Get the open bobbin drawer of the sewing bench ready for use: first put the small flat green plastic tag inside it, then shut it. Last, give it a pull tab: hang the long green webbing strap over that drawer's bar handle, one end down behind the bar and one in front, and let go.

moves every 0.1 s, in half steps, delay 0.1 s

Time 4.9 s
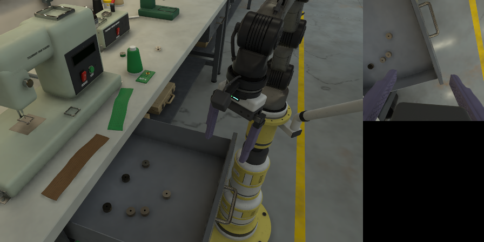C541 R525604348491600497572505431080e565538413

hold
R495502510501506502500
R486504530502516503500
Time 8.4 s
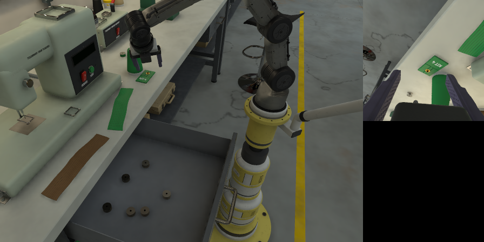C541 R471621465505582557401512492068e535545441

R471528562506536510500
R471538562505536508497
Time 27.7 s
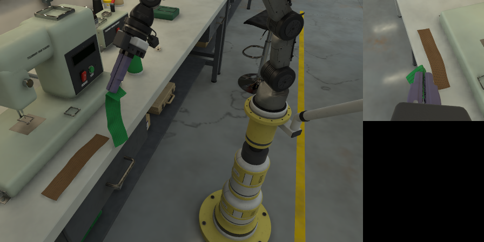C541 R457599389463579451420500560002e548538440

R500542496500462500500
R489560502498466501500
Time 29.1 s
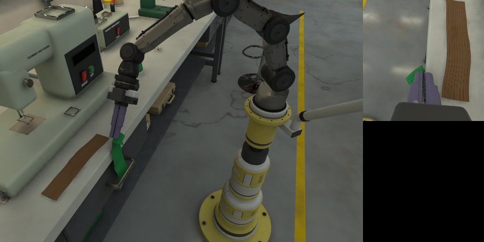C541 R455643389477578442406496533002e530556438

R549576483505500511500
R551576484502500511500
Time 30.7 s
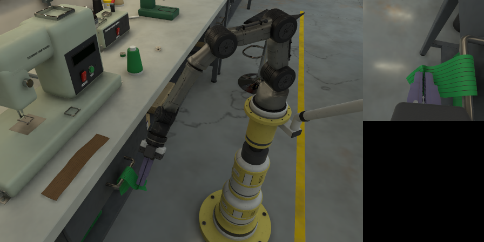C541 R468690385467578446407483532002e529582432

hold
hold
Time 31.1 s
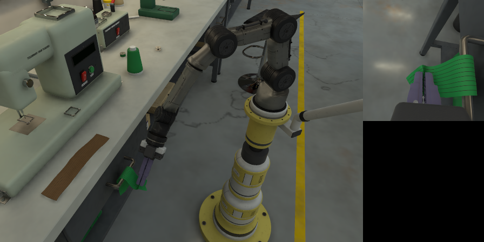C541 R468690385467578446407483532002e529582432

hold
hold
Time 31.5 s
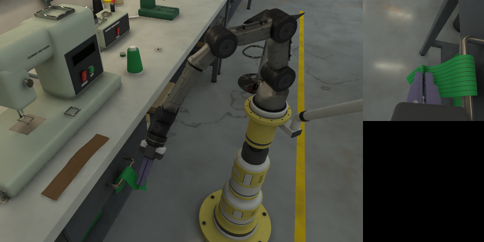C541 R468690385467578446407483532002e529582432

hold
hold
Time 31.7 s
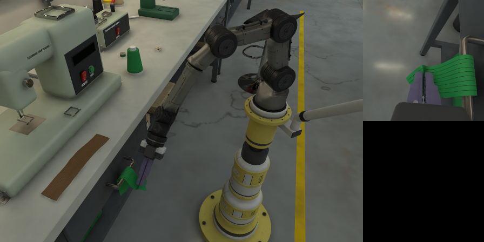C541 R468690385467578446407483532002e529582432

hold
hold
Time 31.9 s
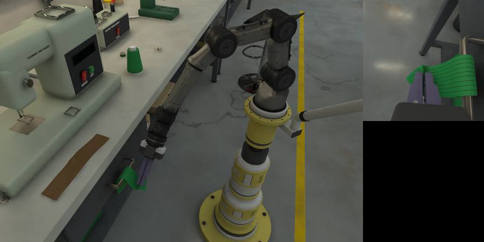C541 R468690385467578446407483532002e529582432

hold
hold
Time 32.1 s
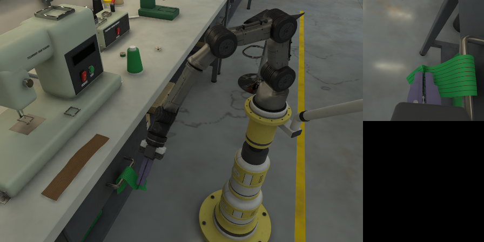C541 R468690385467578446407483532002e529582432

hold
hold
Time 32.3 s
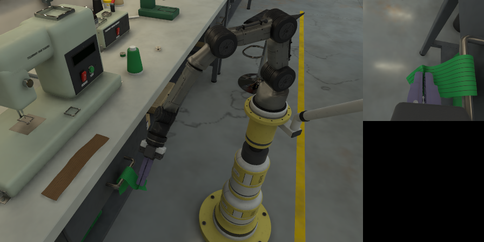C541 R468690385467578446407483532002e529582432

hold
hold
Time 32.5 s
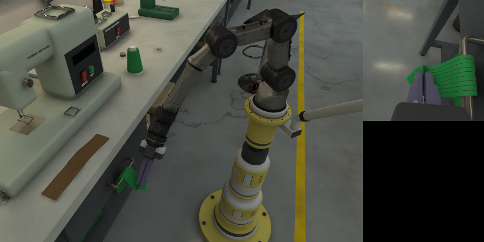C541 R468690385467578446407483532002e529582432

hold
hold
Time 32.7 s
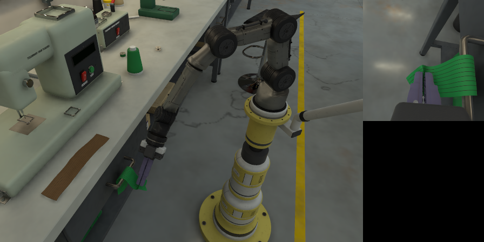C541 R468690385467578446407483532002e529582432

hold
hold
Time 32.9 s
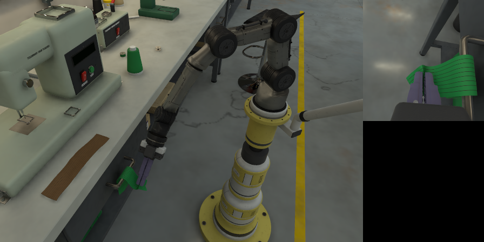C541 R468690385467578446407483532002e529582432

hold
hold
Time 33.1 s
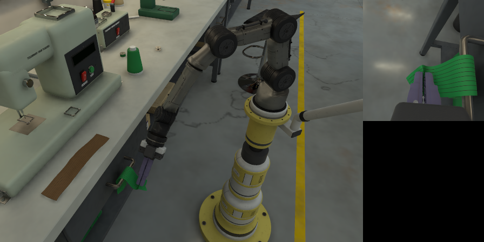C541 R468690385467578446407483532002e529582432

hold
hold
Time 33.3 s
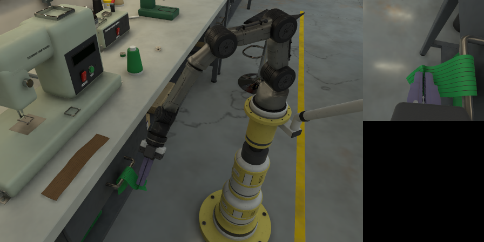C541 R468690385467578446407483532002e529582432

hold
hold
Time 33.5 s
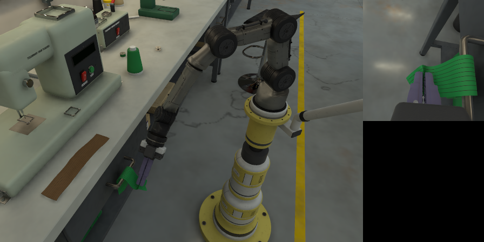C541 R468690385467578446407483532002e529582432

hold
hold
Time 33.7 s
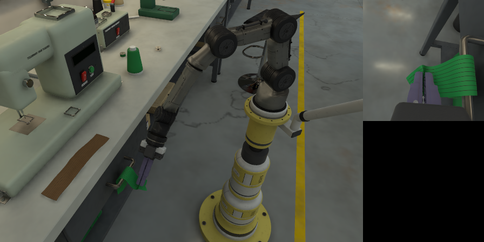C541 R468690385467578446407483532002e529582432

hold
hold
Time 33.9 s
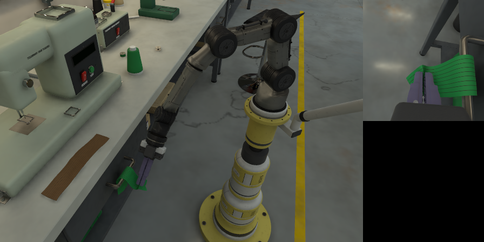C541 R468690385467578446407483532002e529582432

hold
hold
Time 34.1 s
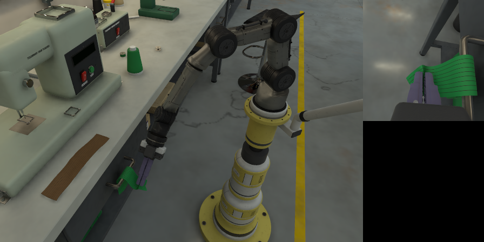C541 R468690385467578446407483532002e529582432

hold
hold
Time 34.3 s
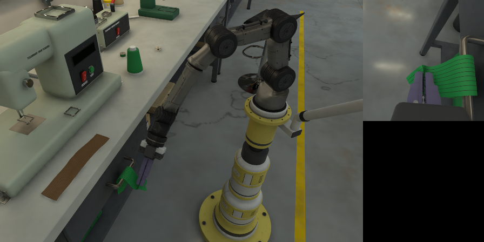C541 R468690385467578446407483532002e529582432

hold
R500500500501500502520
hold
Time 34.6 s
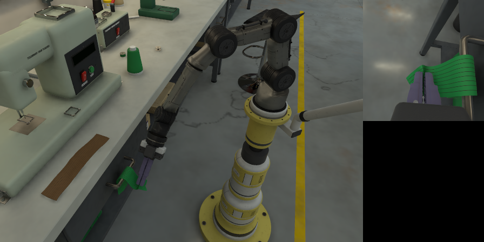C541 R468690385467578446407483532011e530582432

hold
hold
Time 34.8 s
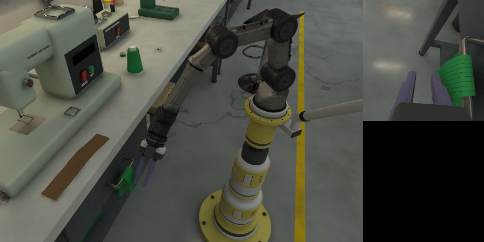C541 R468690385467578446407482532022e530582432

R512496500499500498510
R534484502
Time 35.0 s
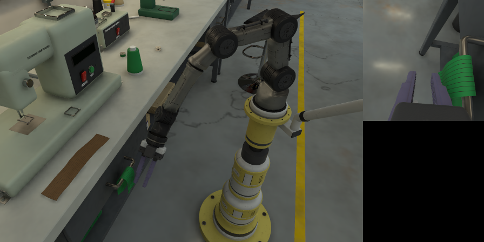C541 R469689385467578446407483532032e530582432

R550466501500500500515
R555448500
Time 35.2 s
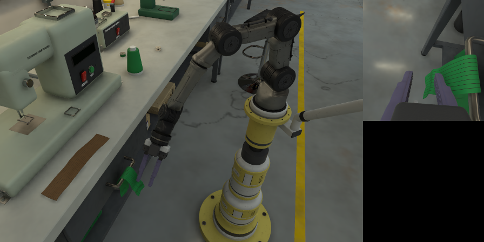C541 R474686385467578446407483532046e535578433

R553434502500500500516
R553422502e552426511
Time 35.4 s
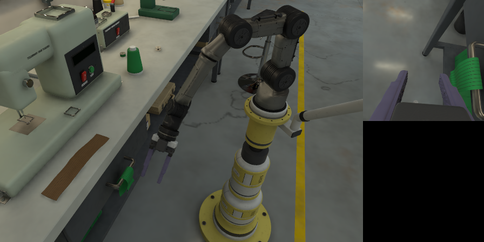C541 R480678385466577446407482533061e542571434

R548424500500498500509
R538438500
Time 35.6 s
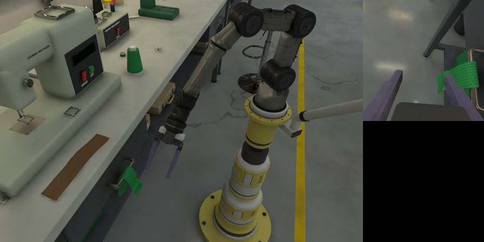C541 R486670385466577446407482532070e548563435

R526460500
R512482500
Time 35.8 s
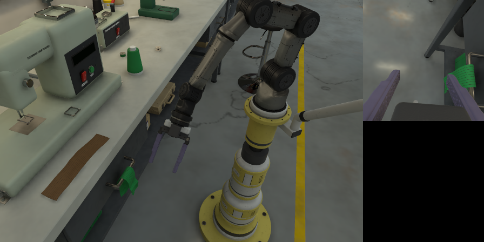C541 R489665385467577446407482532070e552559436

hold
hold
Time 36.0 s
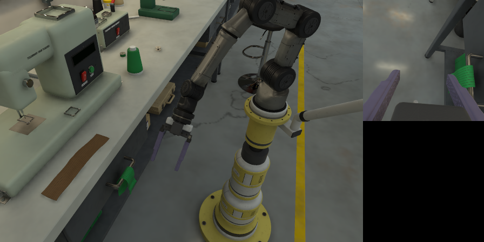C541 R489664385467577446407482532070e552559436

hold
hold
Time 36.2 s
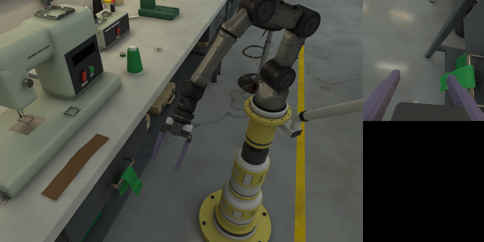C541 R489665385467577446407482532070e552559436

hold
hold
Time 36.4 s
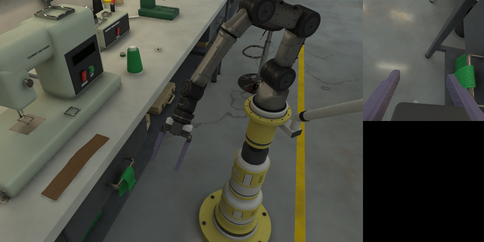C541 R489665385467577446407482532070e552559436

hold
hold
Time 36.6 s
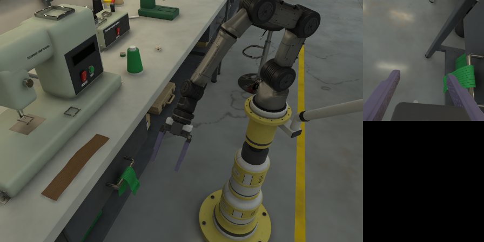C541 R489665385467577446407482532070e552559436

hold
hold
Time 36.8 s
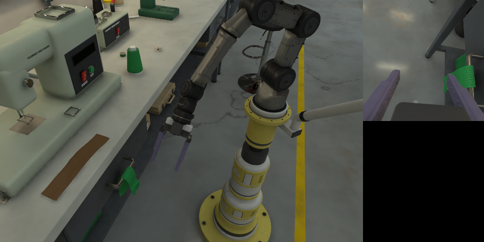C541 R489665385467577446407482532070e552559436

hold
hold
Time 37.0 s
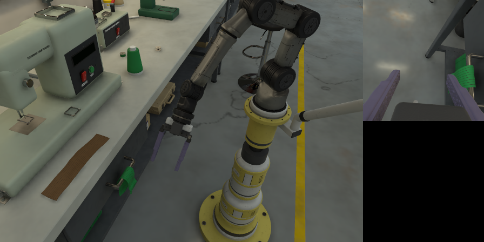C541 R489665385467577446407482532070e552559436

hold
hold
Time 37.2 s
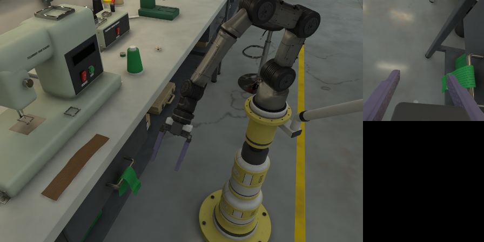C541 R489665385467577446407482532070e552559436

hold
hold
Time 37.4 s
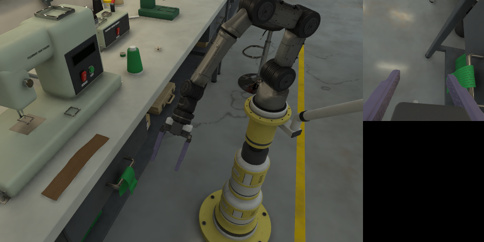C541 R489665385467577446407482532070e552559436

hold
hold
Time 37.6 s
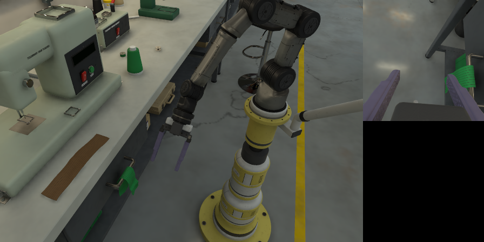C541 R489665385467577446407482532070e552559436

done
